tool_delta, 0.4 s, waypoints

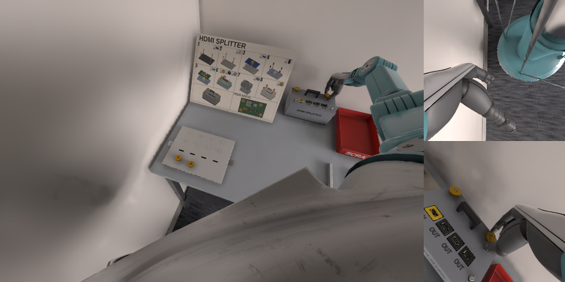R 520 530 585, 0 100 0, 10 0 100, 13, tips 15 27 124, 15 67 125, 7 43 74. L -208 836 -229, 31 70 -64, 28 -71 -65, 96, tips 15 12 123, 21 -106 124, 4 -106 125. Base. Head -26 57. Camera 1480, 0 84 54, 100 0 0

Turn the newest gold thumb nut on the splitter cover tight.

R500500500500500500487t502523493i504475491m500500497 B500500500 E501500
